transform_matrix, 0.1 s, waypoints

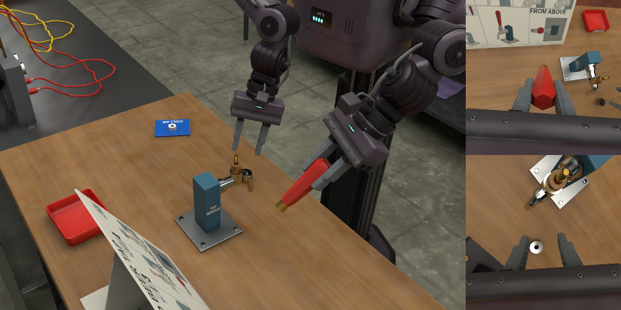R 426 1 134, 30 -1 -95, 66 -72 22, 42. L 537 259 266, 47 -39 -79, -42 -89 19, 30. Base. Camera 1106 616 812, -57 -55 -61, -70 71 0
right matrix: 0.688 0.659 0.304 0.426 0.694 -0.720 -0.008 0.001 0.214 0.217 -0.953 0.134; gripper: 0.042
left matrix: 0.775 -0.422 0.471 0.537 -0.243 -0.886 -0.395 0.259 0.584 0.192 -0.789 0.266; gripper: 0.030
base: 0.000 0.000 0.000

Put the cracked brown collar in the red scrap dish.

right matrix: 0.798 0.071 0.598 0.459 0.107 -0.994 -0.025 0.034 0.593 0.084 -0.801 0.192
left matrix: 0.779 -0.424 0.463 0.537 -0.246 -0.885 -0.396 0.259 0.577 0.194 -0.793 0.266; gripper: 0.000
